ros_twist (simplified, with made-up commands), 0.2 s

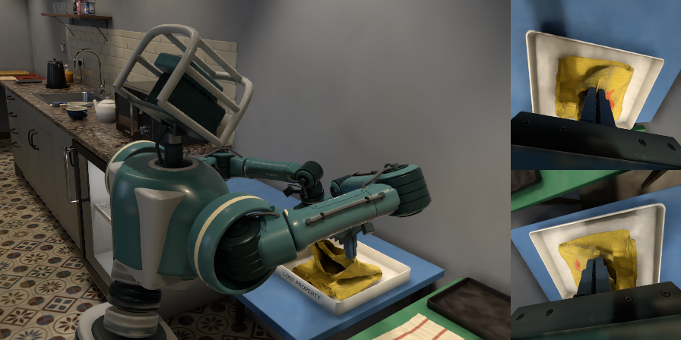R 512 -100 926, 28 2 -96, -96 -2 -28, 3. L 511 31 924, 28 1 -96, 96 -2 28, 3. Base. Camera -380 -802 1507, 58 75 -31, 80 -60 5

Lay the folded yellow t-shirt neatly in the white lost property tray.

right_twist: {linear: {x: -0.039, y: -0.001, z: -0.077}, angular: {x: 0.01, y: -0.09, z: 0.00}}
right_gripper: {position: 0.000}
left_twist: {linear: {x: -0.037, y: -0.001, z: -0.077}, angular: {x: 0.01, y: -0.09, z: 0.00}}
left_gripper: {position: 0.000}
cmd_vel: {linear: {x: 0.000, y: 0.000}, angular: {z: 0.00}}
